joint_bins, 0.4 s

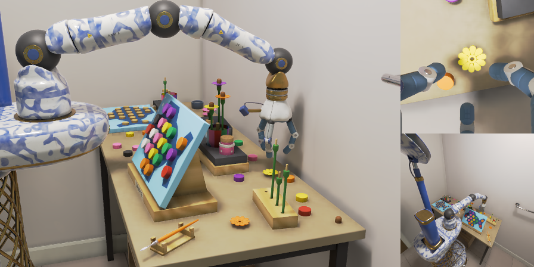R joints 13 70 -1 47 1 64 -61, 674 -142 83, -2 0 -100, 68 73 -1, 55, tips 0 -36 147, 31 18 147, -31 18 147. Torso joints 571. Base. Camera 104 -1301 535, 28 91 -30, 96 -29 -1

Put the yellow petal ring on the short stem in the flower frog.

128 133 128 126 128 125 128 99 128 128 128 128 128 128 128 128 128 128 128 128 128
